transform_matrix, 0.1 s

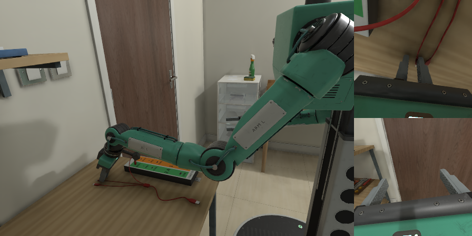R 330 -349 22, 99 9 -7, 9 -99 11, 110. L 783 243 17, 44 6 -90, -12 99 1, 18. Base. Camera 277 839 517, 28 -89 -35, -96 -27 -6
right matrix: 0.061 0.094 0.994 0.330 0.111 -0.990 0.087 -0.349 0.992 0.105 -0.071 0.022; gripper: 0.110
left matrix: -0.890 -0.116 0.441 0.783 -0.101 0.993 0.058 0.243 -0.445 0.007 -0.896 0.017; gripper: 0.018
base: 0.000 0.000 0.000

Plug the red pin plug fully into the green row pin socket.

right matrix: 0.060 0.094 0.994 0.330 0.111 -0.990 0.087 -0.349 0.992 0.106 -0.070 0.022
left matrix: -0.881 -0.169 0.441 0.783 -0.149 0.986 0.081 0.244 -0.448 0.006 -0.894 0.019
